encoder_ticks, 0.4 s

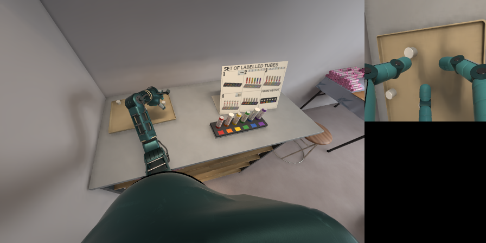R joints -7 35 93 -46 -73 -143, 662 -64 98, 37 -33 -87, -66 56 -50, 46, tips 0 -32 152, 27 16 152, -27 16 152. Torso joints 605. Base. Head -18 53. Camera 100 -23 641, 56 -19 -80, -32 -95 0
1973,2445,3106,1520,1215,421,46,0,-32,152,27,16,152,-27,16,152,605,0,0,2048,1839,2657

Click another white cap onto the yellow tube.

1887,2507,2941,1487,1275,510,46,0,-31,152,27,16,152,-28,16,153,605,0,0,2048,1839,2657
